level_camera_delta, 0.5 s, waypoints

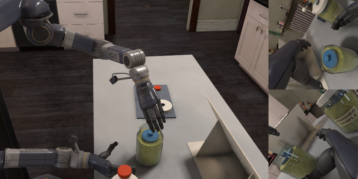R -18 767 671, 86 3 50, 50 0 -86, 96, tips 15 -24 116, 21 118 117, 4 118 118, -13 119 114, -28 115 94. L 83 651 759, 37 93 2, -10 1 100, 96, tips 15 25 116, 21 -117 118, 4 -118 119, -13 -117 115, -28 -112 96. Base. Camera 856, 1 57 82, 100 -2 0

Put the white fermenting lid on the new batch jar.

R500500500t500500500i500500500m500500500r500500500l500500500 L521505577498457509500t500496502i500508504m500507503r500504502l500502502 B500500500
